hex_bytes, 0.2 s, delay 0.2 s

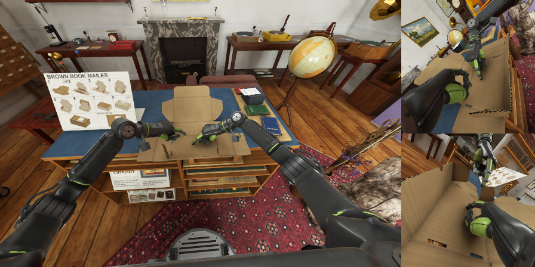R 23 559 452, -27 96 0, -96 -27 6, 0, tips 33 78 95, 34 108 121, 5 40 64, -10 38 59, -22 37 55. L -131 481 405, 20 97 16, -75 26 -60, 0, tips 32 -78 95, 28 -110 122, 6 -40 64, -10 -38 59, -22 -37 55. Base. Head -4 47. Camera 1392, 0 73 68, 100 0 0

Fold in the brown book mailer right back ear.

801859710800800800FFF8008008007F080C7FD8008008008008008008008008008277CA86F7A37D87A3FFF800800800800800800800800800800800800800800800800800800800800
